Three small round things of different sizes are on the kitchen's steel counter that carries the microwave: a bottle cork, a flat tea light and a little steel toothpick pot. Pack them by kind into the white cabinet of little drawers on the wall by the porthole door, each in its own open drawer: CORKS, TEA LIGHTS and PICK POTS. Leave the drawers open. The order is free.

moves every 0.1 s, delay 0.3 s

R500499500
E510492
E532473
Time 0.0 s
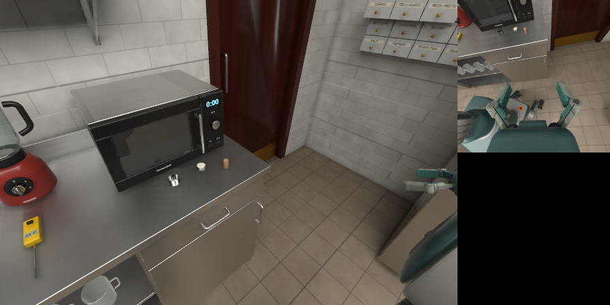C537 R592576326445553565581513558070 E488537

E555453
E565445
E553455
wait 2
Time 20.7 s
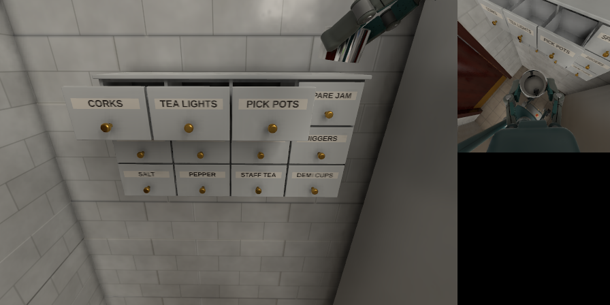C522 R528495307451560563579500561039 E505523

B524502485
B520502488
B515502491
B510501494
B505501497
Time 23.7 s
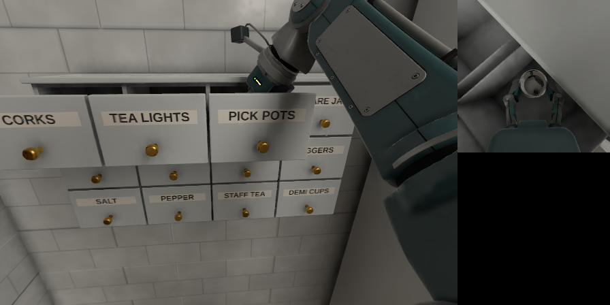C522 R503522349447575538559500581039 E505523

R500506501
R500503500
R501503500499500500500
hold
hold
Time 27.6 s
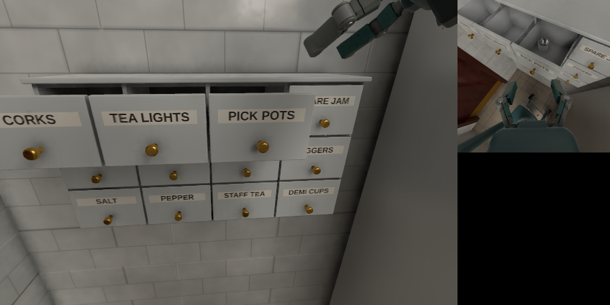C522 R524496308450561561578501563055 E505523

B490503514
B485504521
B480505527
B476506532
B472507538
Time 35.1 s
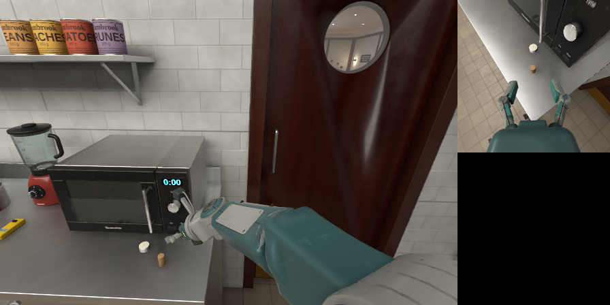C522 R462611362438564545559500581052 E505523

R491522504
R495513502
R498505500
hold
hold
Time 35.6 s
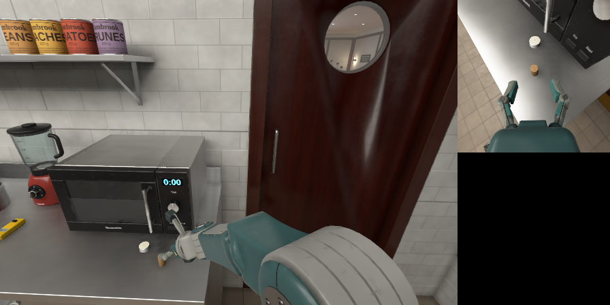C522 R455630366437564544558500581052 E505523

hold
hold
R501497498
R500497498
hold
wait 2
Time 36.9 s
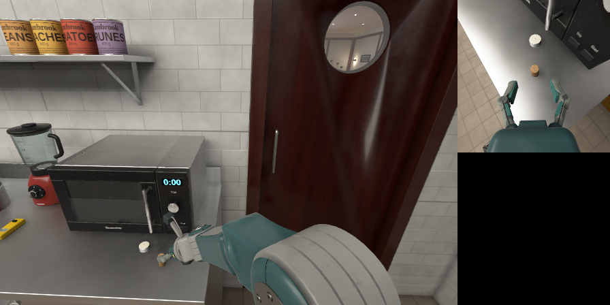C522 R453632366438565544558500581052 E505523

R490519507
R492514505500500500500
R495508504
R497504502
R499501500
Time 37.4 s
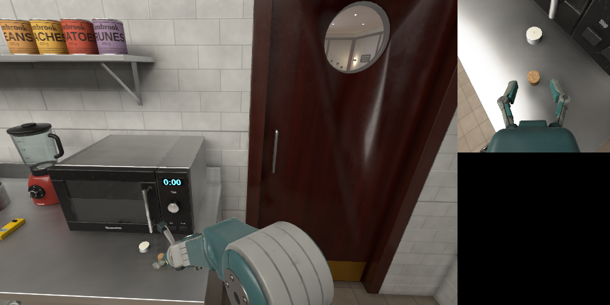C522 R446646372440567544559499581052 E505523

hold
R501498499
hold
R501498499500500500462
hold
hold
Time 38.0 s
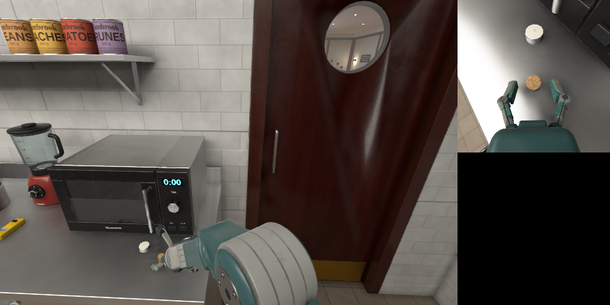C522 R444649373440567544559500581052 E505523

hold
hold
hold
hold
hold
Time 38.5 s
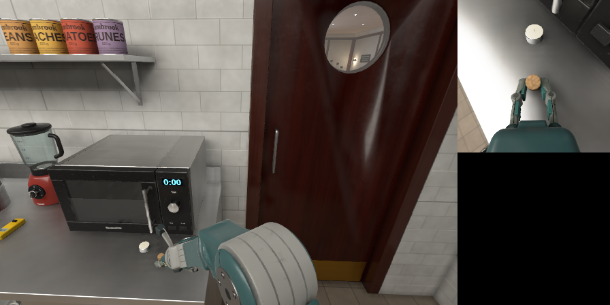C522 R444649373440567544558500581021 E505523

R501498499500500500490
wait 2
R501495499
R501490499
R503482497
R506474495501500501500
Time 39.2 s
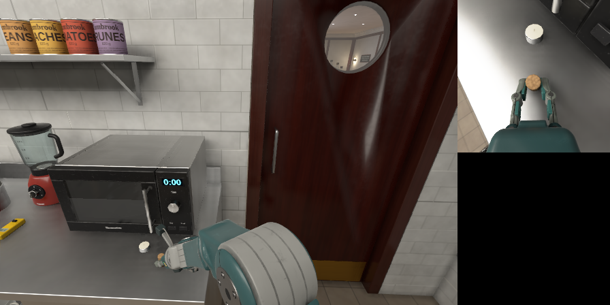C522 R444649373440567544558500581020 E505523

R510465493
R515460491501501502500
R521457490
R526455489500502501500
R529457488500503501500
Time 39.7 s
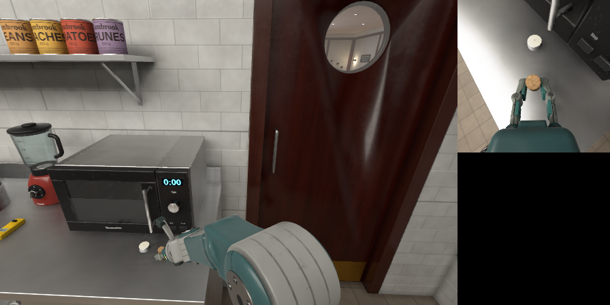C522 R446640372440566544559499581020 E505523

R532458487501504501500
R533458487501504500500
R533457487500504500500
R533458487500504500500
R533457485500504500500
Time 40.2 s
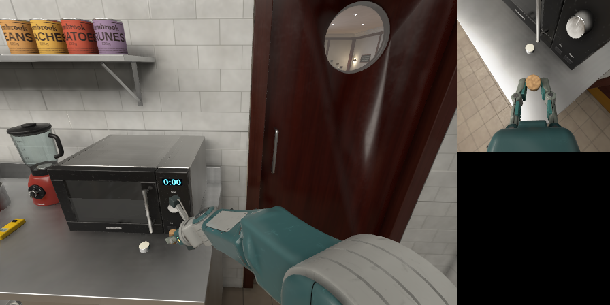C522 R459617367440564547562500579020 E505523

R532457485500505500500
R530457487500505500500
R529456491500504501500
R529454496500505501500
R527454502500505500500
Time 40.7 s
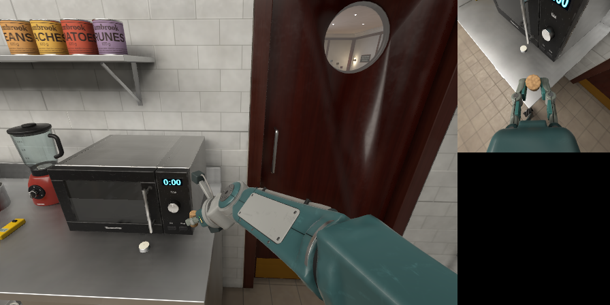C522 R478593359444563553569500573020 E505523

R526453507500505500500
R527453508501506500500
R528453506501506500500
R529453503501506501500
R530454501500506501500
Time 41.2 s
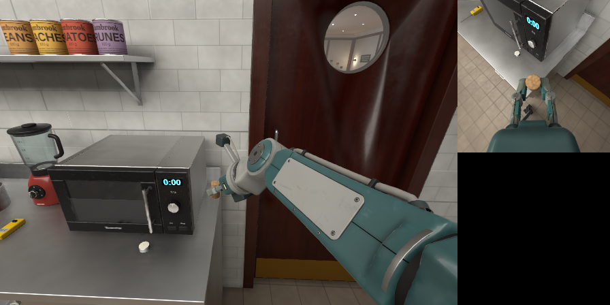C522 R493568358449563558575500566020 E505523

R531454498500506500500
R532455495501507500500
R531457490501507500500
R530458485501507500500
R530459479501507500500
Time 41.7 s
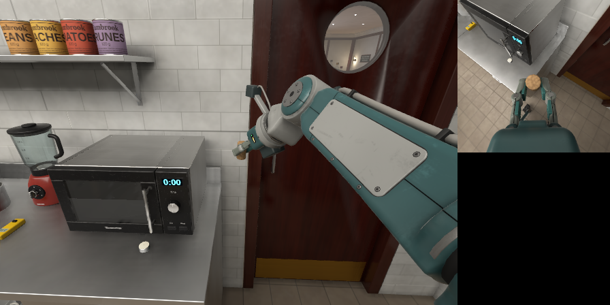C522 R509543360455562564582500557020 E505523

R528462474500507500500
R526464469500507500500
R524466465500506500500
R522466462501507500500
R519468461500507500500
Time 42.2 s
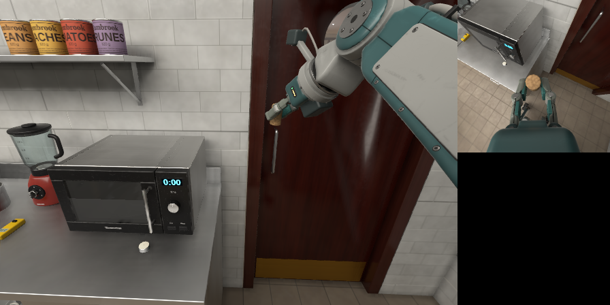C522 R525521350464561571589500545020 E505523

R516470459500507500500
R515471458500507500500
R511474461500506500500
R508479466500505500500
R506485476500504500500
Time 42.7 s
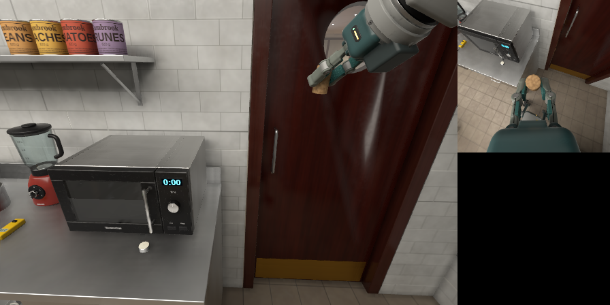C522 R535504330474561575594500533020 E505523

R504491485500503500500
R502496494
hold
hold
hold
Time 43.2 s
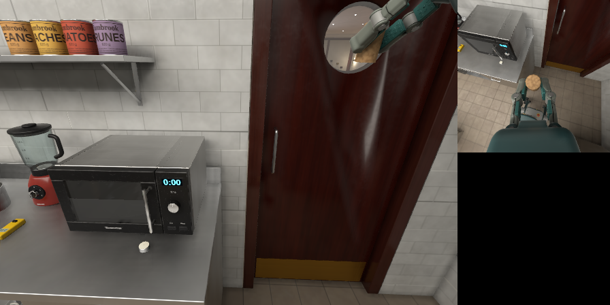C522 R539494314481561577597500524020 E505523

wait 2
R501499500
R502499501
hold
R501499500
hold
R501499499
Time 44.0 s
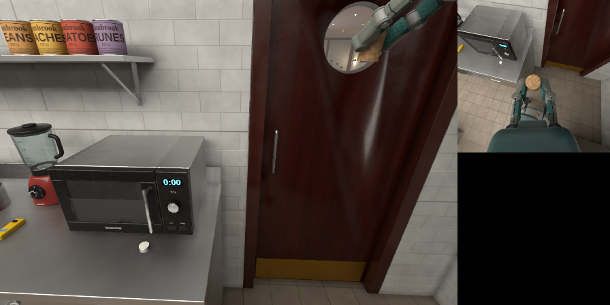C522 R539494314481561577597500524020 E505523

B501499499
B505498496
B510495492
B516493488
B521490484
B526488479
B531485475
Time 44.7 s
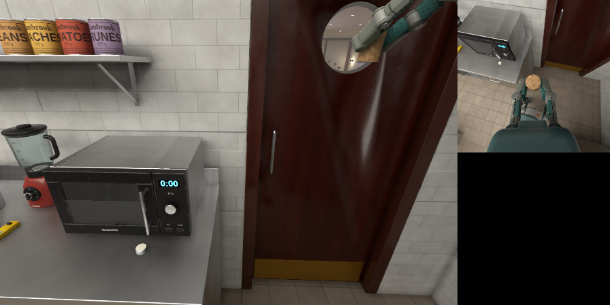C522 R539494314481561577597500524020 E505523

B536483472
B540481469
B544479465
B548476462
B551474459
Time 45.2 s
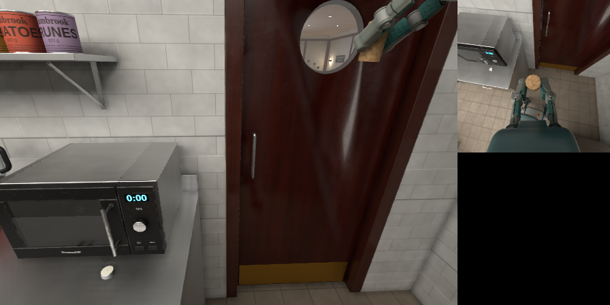C522 R540494314481561577597500524020 E505523

B554473456
B556472454
B559471452
B561469451
B562468450
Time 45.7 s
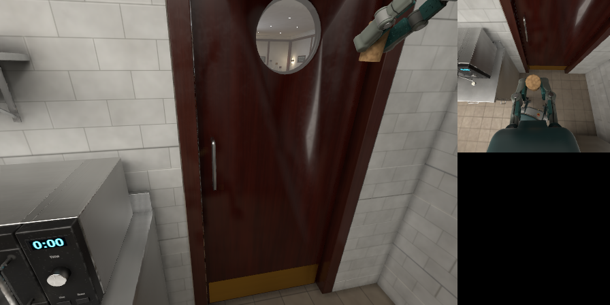C522 R540494314481561577597500524020 E505523

B564468448
B564468448
B564467448
B564467448
B564467448
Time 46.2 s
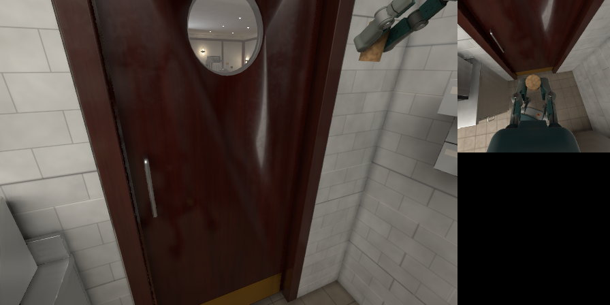C522 R540494314481561577597500524020 E505523

B563468449
B562469450
B559470452
B558471453
B555473455
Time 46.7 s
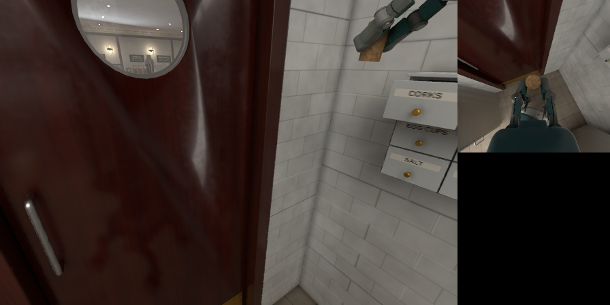C522 R540494314481561577597500524020 E505523

B552475458
B548476462
B545478464
B541480467
B537482470
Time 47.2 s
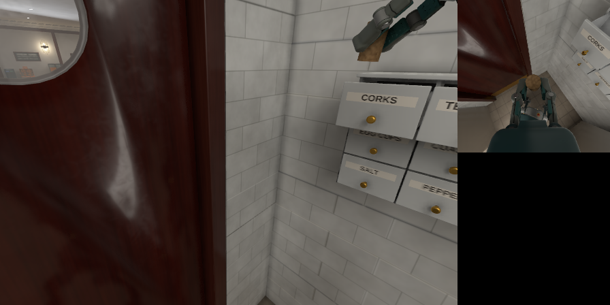C522 R540494314481561577597500524020 E505523

B532485474
B527487478
B522489482
B518492486
B512495491
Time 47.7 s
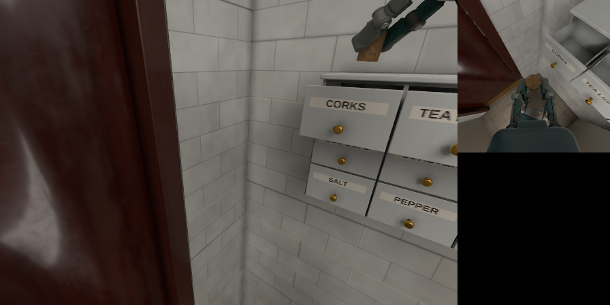C522 R539494314481561577597500524020 E505523

B507497494
hold
hold
hold
hold
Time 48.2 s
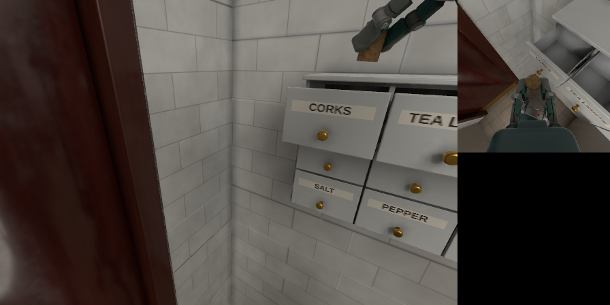C522 R539494314481561577597500524020 E505523

hold
R503499504
R507500511499500500500
R512502521
R515503529499500500500
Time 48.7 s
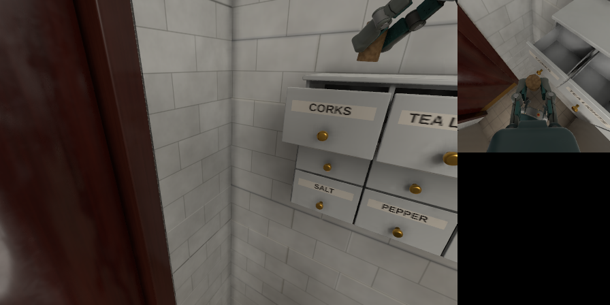C522 R539494314481561577597500524020 E505523

R518504535498501499500
R520505538497501499500
R520506538
R518507536498500500500
R513511532498501500500
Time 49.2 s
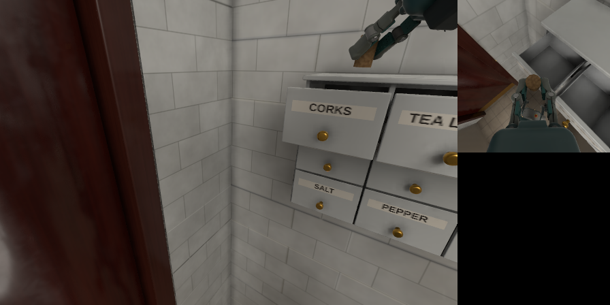C522 R547496329482563575597500524020 E505523

R507516528498501500500
R502519522498500499500
R499521519498499499500
R497522517498499499500
R498523517498500499500
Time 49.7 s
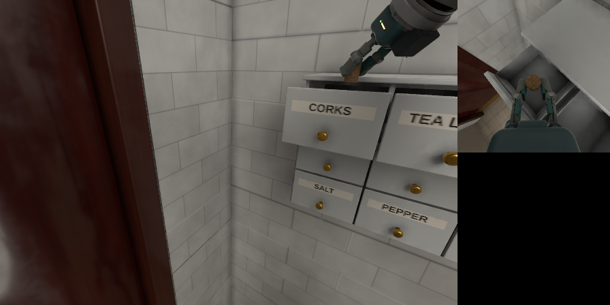C522 R553502346482566573597501523020 E505523

R498522516498500500500
R498521514498500500500
R499520511498500500500
R500518507
R501515504499500499500
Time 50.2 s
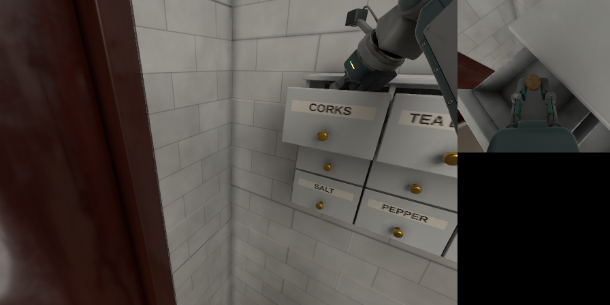C522 R552516357483570569597500524020 E505523

R501512503
R501509502
R501506501
R501503500
R501502500
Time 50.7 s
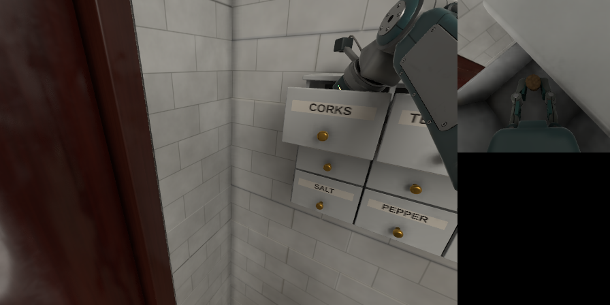C522 R552526361483572568597500524020 E505523

hold
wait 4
R500498498
hold
hold
hold
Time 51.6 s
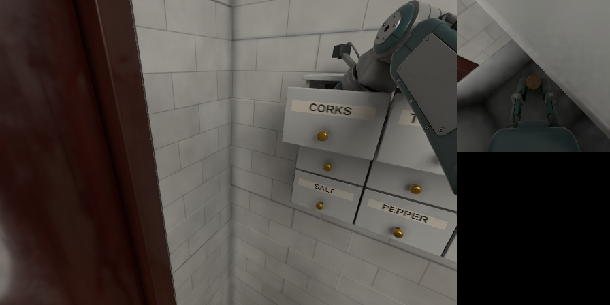C522 R552528362483572568597500524020 E505523

R501499498
R501500498
R501501499
R501502499
R500502499
R501498499
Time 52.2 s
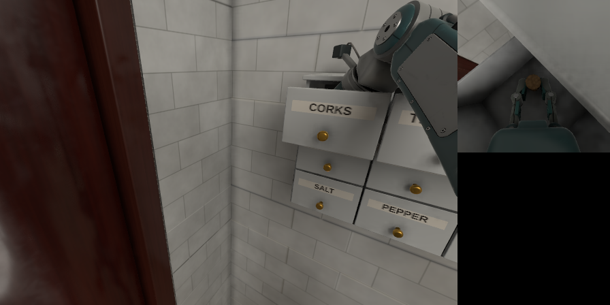C522 R552528362483572568597500524020 E505523

hold
hold
R500499499
hold
hold
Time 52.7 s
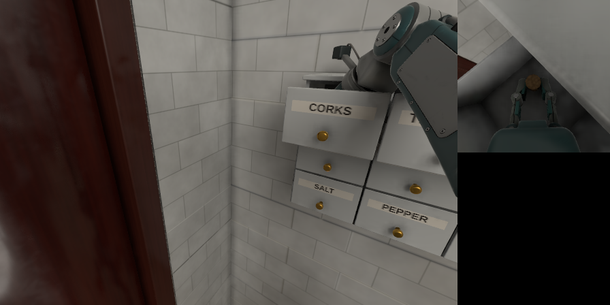C522 R552528362483572568597500524020 E505523

R501499498500500500516
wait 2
R500498499
hold
R501497499
R501495498
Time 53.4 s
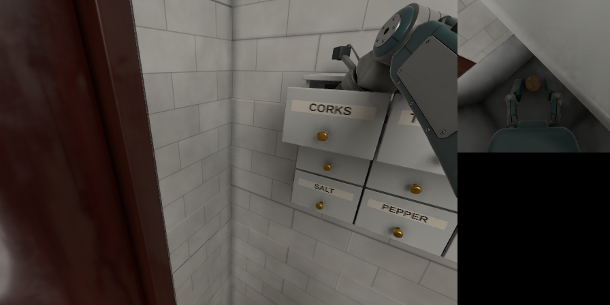C522 R552529362483572568597500524035 E505523

R501490496
R501485495
R501480492
R501475490501500501500
R501471485502501501500
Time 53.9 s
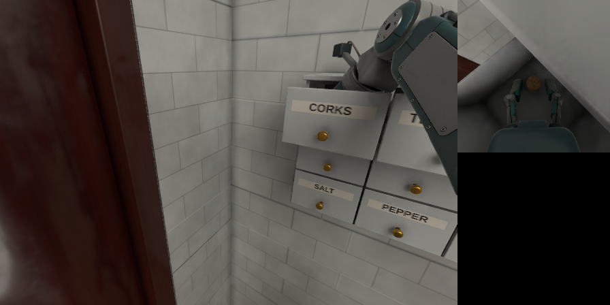C522 R552527361483572568597500524037 E505523

R503469482503501501500
R504467478503500501500
R504467475503500501500
R502469471503500501500
R501472468503500500500
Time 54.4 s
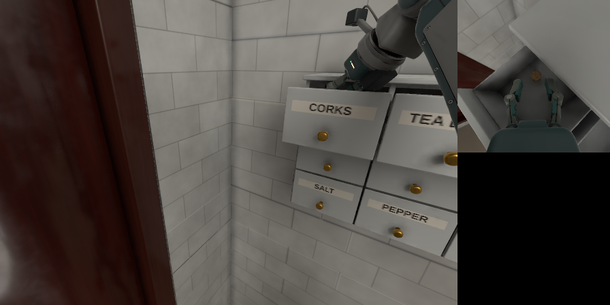C522 R552513355483570570597500523037 E505523

R497478464503501500500
R494484460503501501500
R490488454503500501500
R489492452503500501500
R489494455503501501500
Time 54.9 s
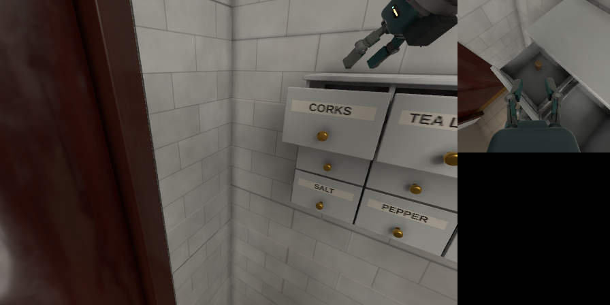C522 R553498339483566574597500522037 E505523

R491495461502501500500
R493496472501500500500
R496497482
R499498492500500500500
hold
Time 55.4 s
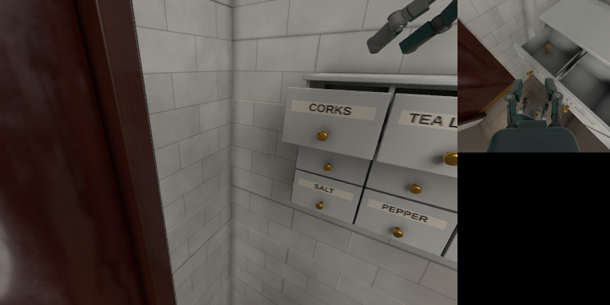C522 R547494317483561577598500521037 E505523

hold
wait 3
R502499500
hold
hold
hold
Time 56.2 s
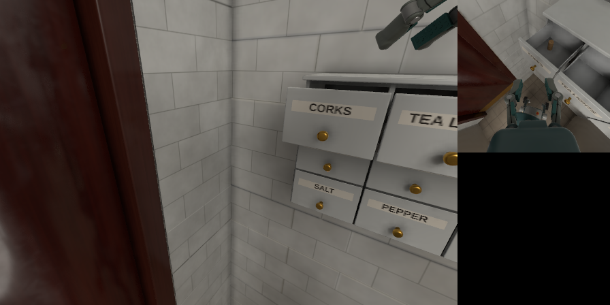C522 R545494311483561578598500521037 E505523

B499500501
B496501502
B490503505
B484505509
B478507512
B473508514
